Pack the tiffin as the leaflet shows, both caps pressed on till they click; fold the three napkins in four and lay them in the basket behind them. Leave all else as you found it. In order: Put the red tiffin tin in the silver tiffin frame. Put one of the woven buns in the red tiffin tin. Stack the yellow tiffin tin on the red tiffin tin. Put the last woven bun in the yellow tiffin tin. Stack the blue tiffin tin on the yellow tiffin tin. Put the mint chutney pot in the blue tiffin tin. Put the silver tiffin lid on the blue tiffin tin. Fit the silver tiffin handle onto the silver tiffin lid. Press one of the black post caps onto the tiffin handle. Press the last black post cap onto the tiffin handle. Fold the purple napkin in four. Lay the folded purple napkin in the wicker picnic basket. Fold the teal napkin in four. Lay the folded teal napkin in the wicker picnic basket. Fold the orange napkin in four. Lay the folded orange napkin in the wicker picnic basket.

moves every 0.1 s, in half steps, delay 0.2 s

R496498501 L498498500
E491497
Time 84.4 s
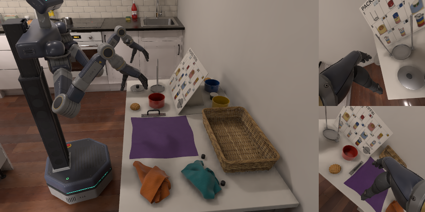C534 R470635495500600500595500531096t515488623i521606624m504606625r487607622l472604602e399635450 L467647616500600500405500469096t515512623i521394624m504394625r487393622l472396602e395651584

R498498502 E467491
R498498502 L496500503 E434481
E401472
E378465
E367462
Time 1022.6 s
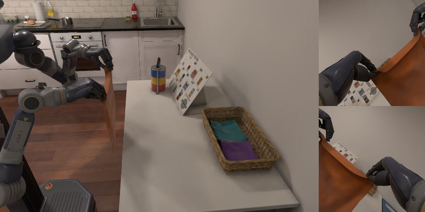C534 R449608426560570538559429538000t515546623i526550625m502546624r490543556l478542551e380653356 L443608492565571472435570528000t515464626i522450625m508453626r490457556l478458551e366654549

hold
hold
hold
hold
hold
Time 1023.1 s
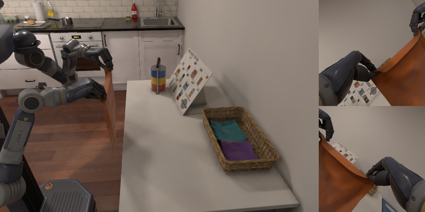C534 R449608426560570538559429538000t515546623i526550625m502546624r490543556l478542551e380653356 L443608492565571472435570528000t515464626i522450625m508453626r490457556l478458551e366654549

hold
hold
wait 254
R496502500 L496502500
R494508500 L494504501
R494514501e482512504 L494508501
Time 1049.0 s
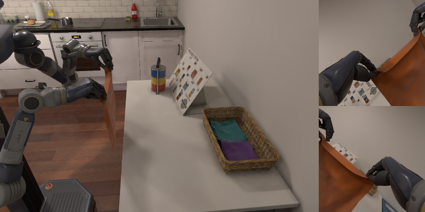C534 R449608426560570538559429538000t515547623i526550625m502546624r490543556l478542551e380653356 L443608492565571472435570528000t515464626i522450625m508453626r490457556l478458551e366654549

R492520501500502500500e475518510 L492514499500498500500
R492530499e466528521 L490522499
R492538499500502500500e457536529 L492528499500498498500
R494542500e451538536 L496536502
R498546500 L498542502
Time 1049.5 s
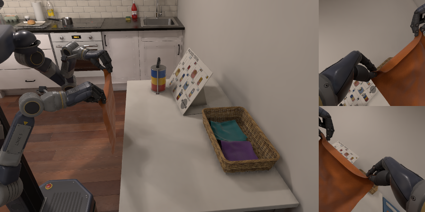C534 R447613426560571538560429538000t515547623i526550625m502546624r490543556l478542551e374657359 L442611492565571473434570527000t515464626i522450625m508453626r490457556l478458551e362658546

R502544500 L502542500
R504536500 L504538500
R510522501 L510524501
R516508501 L516508501
R526500502 L526500502
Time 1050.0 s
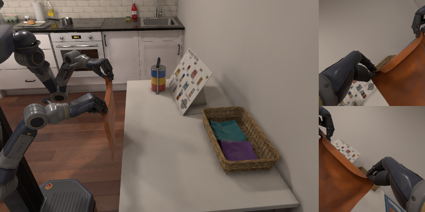C534 R448624427560570538560429537000t515547623i526550625m502546624r490543556l478542551e361667370 L442622492566570473435571527000t515464626i522450625m508453626r490457556l478458551e351667533

R538498503 L538500503
R544498504 L546498506e531478533
R546498504 L546498506e534478531
R544498504 L544500504e532480523
R540500503 L540500503500498500500
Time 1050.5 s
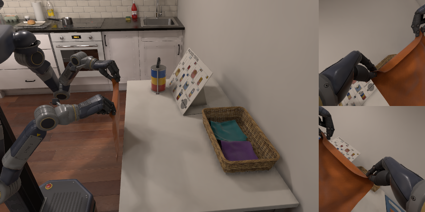C534 R455625427560571538560429537000t515547623i526550625m502546624r490543556l478542551e367664366 L450623493565571473435571527000t515464626i522450625m508453626r490457556l478458551e356664538

R536502503500500500500 L538500505500498502500
R536502503498500502500 L538502503502500502500
R536504503 L538506503
R538508503498502502500 L538508503500500502500
R536508503e527482492 L536508503
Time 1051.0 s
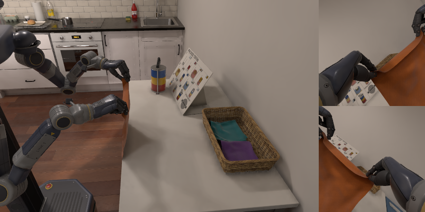C534 R468626428559572537561430538000t515547623i526550625m502546624r490543556l478542551e377659363 L463624494564572474433569527000t515464626i522450625m508453626r490457556l478458551e364659543

R536508503500500502500e525482492 L536508503502500502500
R536510503498500502500e526482496 L538510503
R538510503498500504500 L540510505502500502500
R538512503498500504500 L540512505502500504500
R536512503498500504500 L536514503502498504500
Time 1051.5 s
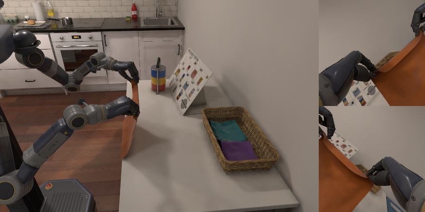C534 R479629429558574536563432539000t515547623i526550625m502546624r490543556l478542551e384654361 L474627495563574474432568528000t515464626i522450625m508453626r490457556l478458551e371655545

R528516502498500504500 L530516502502498504500
R522520502498500502500 L522520502502500504500
R518526501498500502500 L516526501502500504500
R514530501498500504500 L512532501502500504500
R508532501 L508530501502500502500
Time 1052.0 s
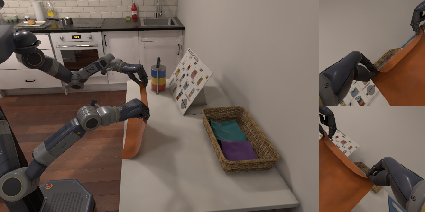C534 R488634430554577534565436540000t515547623i526550625m502546624r490543556l478542551e390651361 L484631496559577476429564529000t515464626i522450625m508453626r490457556l478458551e377652545

R504528500498500502500 L504526500502500502500
R500518500 L500518500
R498510500 L498510500
L498504500
hold
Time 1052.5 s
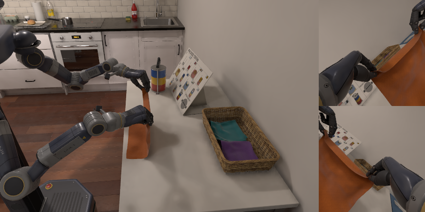C534 R491641430552578533567438542000t515547623i526550625m502546624r490543556l478542551e389652363 L486639496557579477427562530000t515464626i522450625m508453626r490457556l478458551e376653544

hold
hold
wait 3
R498496500 L498494502
R498490500 L496490502
R496482500 L494482500e505490508
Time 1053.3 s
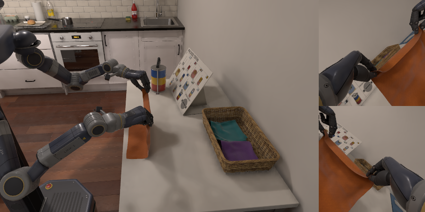C534 R491642430552578533567438541000t515547623i526550625m502546624r490543556l478542551e389652363 L486640496557579477427562530000t515464626i522450625m508453626r490457556l478458551e376653544

R494474498500502498500 L494476500500500498500e507490511
R492468497 L490468499498500496500e507490509
R490462499502500496500 L488460501
R486460499 L484460501498500498500
R484462497500500496500 L482462499498500496500
